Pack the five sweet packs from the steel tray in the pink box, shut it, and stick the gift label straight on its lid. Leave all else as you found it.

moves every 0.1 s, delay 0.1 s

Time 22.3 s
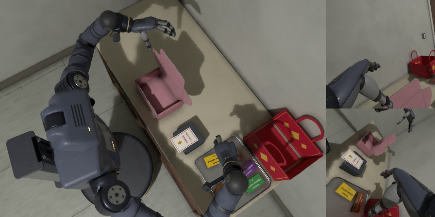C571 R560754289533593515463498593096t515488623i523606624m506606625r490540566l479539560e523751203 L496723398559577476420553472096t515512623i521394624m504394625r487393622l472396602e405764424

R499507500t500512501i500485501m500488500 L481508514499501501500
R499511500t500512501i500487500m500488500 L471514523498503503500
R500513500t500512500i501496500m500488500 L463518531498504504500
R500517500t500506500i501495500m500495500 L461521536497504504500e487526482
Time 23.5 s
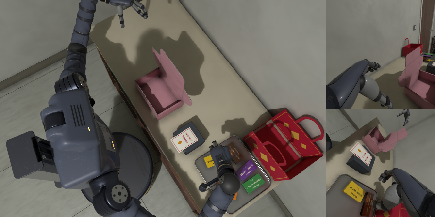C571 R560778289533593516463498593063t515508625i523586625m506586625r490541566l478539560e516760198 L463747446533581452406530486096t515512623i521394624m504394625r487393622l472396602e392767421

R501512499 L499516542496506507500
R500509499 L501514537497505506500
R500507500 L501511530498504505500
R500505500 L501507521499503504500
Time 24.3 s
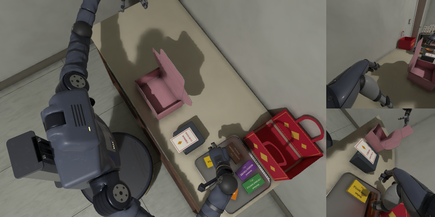C571 R560784289533593515463498593064t515507624i523586625m506587625r490541566l478539560e514761198 L462755467517580443402518496096t515512623i521394624m504394625r487393622l472396602e403750429

hold
hold
hold
Li501500500m501500500r500516501l500505502
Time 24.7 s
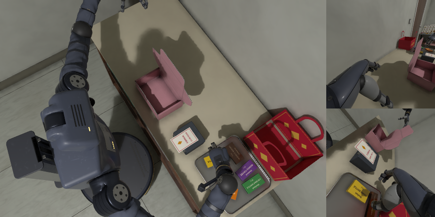C571 R560784289533593515463498593064t515507624i523586625m506587625r490541566l478539560e514761198 L462755467517581443402518496096t515512623i521394624m504394625r487393622l472396602e403750429

Li502500500r500544493l502529507
Li502500500m502500500r502561465l506557491
Lr503546448l507557463
Ll504531455
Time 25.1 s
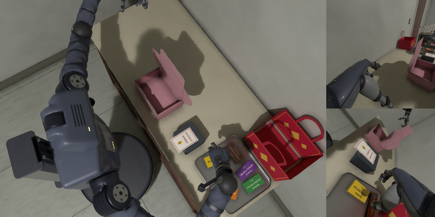C571 R560784289533593515463498593064t515507624i523586625m506587625r490541566l478539560e514761198 L462755467517581443402518496096t515512623i523394624m506394625r489458588l478455592e403750429

Ll500507469
Ll500500490
R500500500500501501500 Lr500499495l501499495
R503502501500506500500 Lr500499496
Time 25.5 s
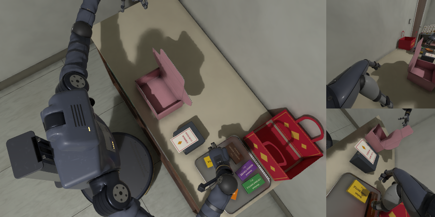C571 R560784289533593515463498593064t515507624i523586625m506587625r490541566l478539560e514761198 L462755467517581443402518496096t515512623i523394624m506394625r490460570l478462562e403750429

R508505504500512499500 Lr500500498l500500498
R513508506500519499500 Lr500500499
R516510507500524499500
R517511508500526499500
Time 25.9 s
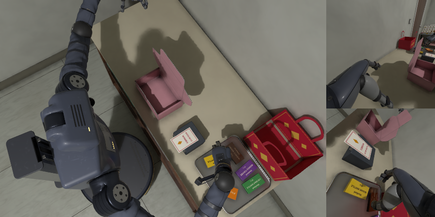C571 R566787291536593506489498599064t515507624i523586625m506587625r490541566l478539560e515763199 L462755467517581443402518496096t515512623i523394624m506394625r490460566l478462559e403750429

R517511509500527499500 Ll501499500
R518510508499527498500
R518510508499527498500
R519510508500527498500
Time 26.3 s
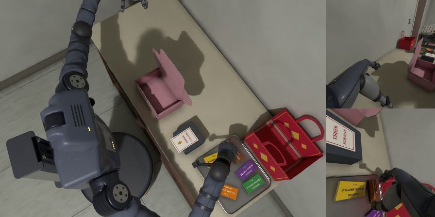C571 R573792294536593490529499596064t515507624i523586625m506587625r490541566l478539560e517768206 L462755467517581443402518496096t515512623i523394624m506394625r490460566l479461559e403750429

R519511508500527498500
R518511508499527498500
R518511508499527498500
R519513508499526498500
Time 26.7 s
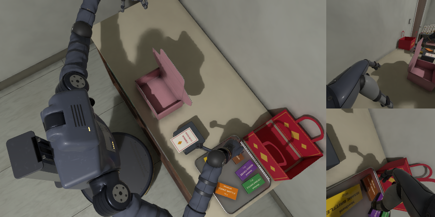C571 R581797296531592476565498576064t515507624i523586625m506587625r490541566l478539560e520774219 L462755467517581443402518496096t515512623i523394624m506394625r490460566l479461559e403750429

R519516507499526499500
R513520505499518499500
R505520503500508499500
R501514500
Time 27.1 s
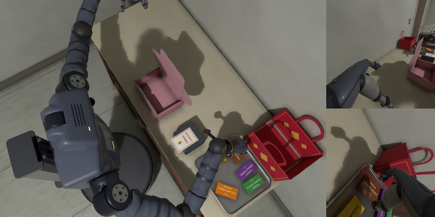C571 R587805299525592468582497557064t515507624i523586625m506587625r490541566l478539560e520778229 L462756468517581443402517496096t515512623i523394624m506394625r490460566l479461559e403750429

hold
hold
hold
R504498503499501500500
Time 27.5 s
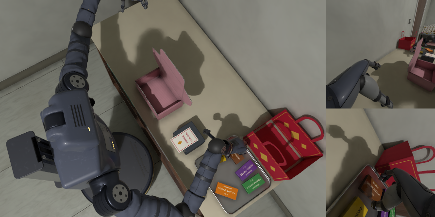C571 R587806298525591468582497557064t515507624i523586625m506587625r490541566l478539560e520779229 L462755467517581443402518496096t515512623i523394624m506394625r490460566l479461559e403750429

R509497507
R510499508500501500500
R508502507
R505502504
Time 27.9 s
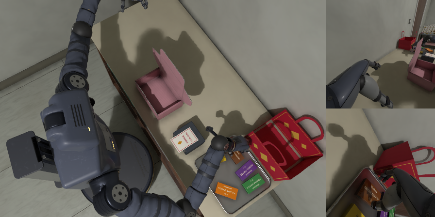C571 R591806301524591467583498555064t515507624i523586625m506587625r490541566l478539560e522778234 L462755467517581443402518496096t515512623i523394624m506394625r490460566l479461559e403750429

hold
hold
hold
R501507499t500505500i500495500m500495500
R501514499
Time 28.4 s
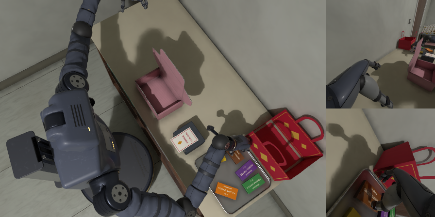C571 R591807302525591467583497555064t515507624i523586625m506586625r490541566l478539560e521778234 L462755467517581443402518496096t515512623i523394624m506394625r490460566l479461559e403750429

R501515499t500505500i500495500m500495500
R500513499500501500500t501505500i500495500m501495500
R501513498t502505500i500495500m501495500
Ri500495500m500495500
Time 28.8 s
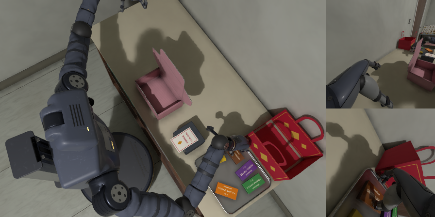C571 R591810302525591467584497555053t510511624i523579625m506579625r490541566l478539560e521779235 L461755468517581443402518496096t515512623i523394624m506394625r490460566l479461559e403750429

Rt505505501i500495500m500495500
Ri500495500m500495500
Ri500495500m500495500
Rt505506500i500495500m500495500
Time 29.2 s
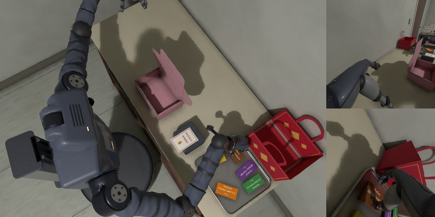C571 R591810303524591466584498555047t510510624i523572625m506573625r490541566l478539560e521779236 L461755468517581443402518496096t515512623i523394624m506394625r490460566l479461559e403750429

Ri500495500m500495500
R502509496t505507500i500495500m500495500
R502498496i500495500m500495500
R502484496t505507501i500495500m500495500
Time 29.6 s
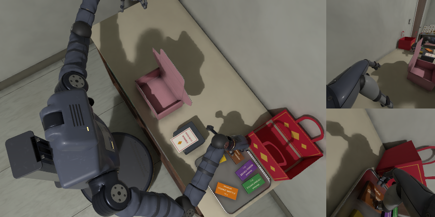C571 R591810302523591466584499554039t511512624i523566625m506566625r490541566l478539560e521779235 L461755467517581443402518496096t515512623i523394624m506394625r490460566l479461559e403750429

R499461499t503506500i500495500m500495500e509486495
R489447500501498499500t501506500i500495500m500495500e512481496
R470453501500496500500t500506500i500495500m500495500
R452469502500494500500t500505500i500495500m500495500
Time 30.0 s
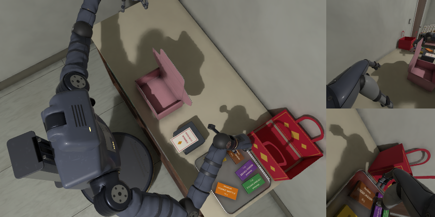C571 R588793302525591468583497556024t515521624i523560626m506560625r490541566l478539560e524773233 L462755467517581443402518496096t515512623i523394624m506394625r490460566l479461559e403750429

R442484501500494500500t500505500i500495500m500495500
R438494501500493501500t500506500i500494500m500495500
R436498503500492501500t500506500i500495500m500495500
R436499506499491501500t500506500m500496500
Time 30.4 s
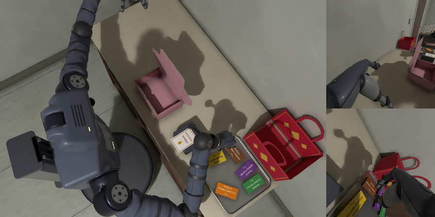C571 R563786303529591471576496565011t515527624i524553626m506554625r490541566l478539560e521777228 L462755467517581443402518496096t515512623i523394624m506394625r490460566l479461559e403750429

R437500513499488501500t500506500
R439500522500485501500t500505500e497508517
R444501531500482501500t500505500
R450501538499479501500t500505500
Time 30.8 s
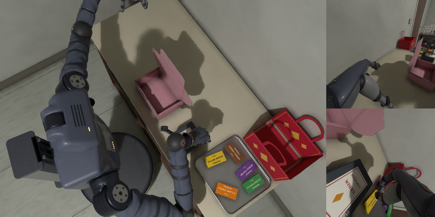C571 R536786310534591477562496578001t515534624i523551626m506551625r490541566l478539560e519781234 L462755467517581443402518496096t515512623i523394624m506394625r490460566l479461559e403750429

R456502545499476501500t500505500
R461503550500474501500t500505500
R465503552500473501500t500505500
R466503552500473501500t500503499i500498499m500498499
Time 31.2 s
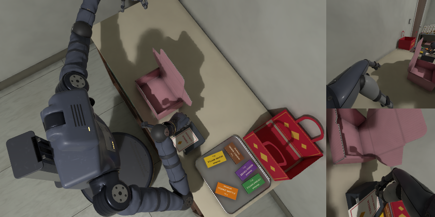C571 R518787330540591490530498595000t515540625i524551626m506551625r490541566l478539560e519783251 L462755467517581443402518496096t515512623i523394624m506394625r490460566l479461559e403750429

R466504552501473501500t501509497i499495498m499495498r500500498l501500498
R467503553501473501500t501509496r500500497
R468503553501473500500t500503499i499498499m500498499l501500497
R468503553501473500500m500499499r500500497
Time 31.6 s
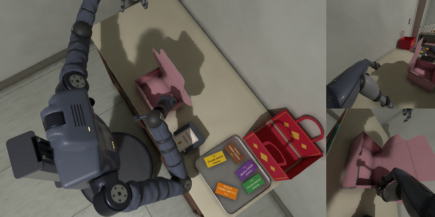C571 R505788351541591504495498600000t515542624i524550625m506549625r490541564l479539558e518782262 L462755467517581443402518496096t515512623i523394624m506394625r490460566l479461559e403750429

R468503551501474501500t500503499r500500497l500500498
R470502548501476501500l500501498e495487533
R477502538501481501500r499501499e499483526
R485502526501487501500e503483517
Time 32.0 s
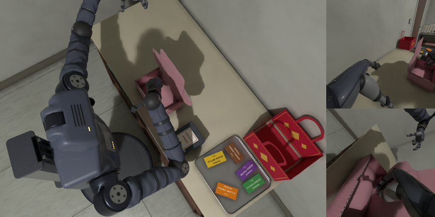C571 R489789376536591520454499589000t515541624i523550625m506550625r491541561l479540555e515775281 L462755467517581443402518496096t515512623i523394624m506394625r490460566l479461559e403750429

R493501513501493501500e504489507
hold
hold
hold
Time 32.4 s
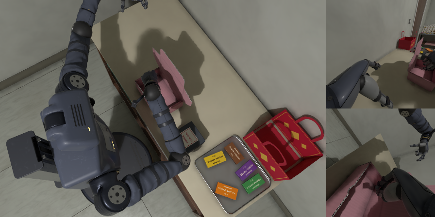C571 R486790381533591523446498584000t515541624i523550625m506550625r490541560l479540555e516772283 L462755467517581443402518496096t515512623i523394624m506394625r490460566l479461559e403750429

R507499490500504500500t500503499m500499500
R514499478500509500500t500494501i501507502m501508502r500500501l500500501
R522498464500514500500t500478502i503523503m501519502r500500502l500500502
R528497454500517500500t500468500i502532500m500529500l500500503
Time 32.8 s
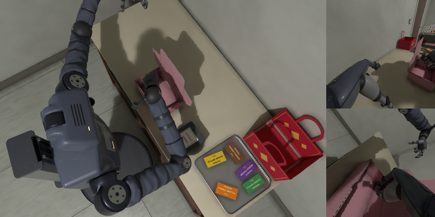C571 R489790377534591521452498588000t515540624i524551626m506551625r490541561l479540555e518773279 L462756468517581443402518496096t515512623i523394624m506394625r490460566l479461559e403750429

R531497449500519500500t500474499i500523499r500500502l500500502
R533497448500521500500i498515498m500518499r500500502l500500502
R534498449499521500500r500500502
R536498450499521500500r500500502
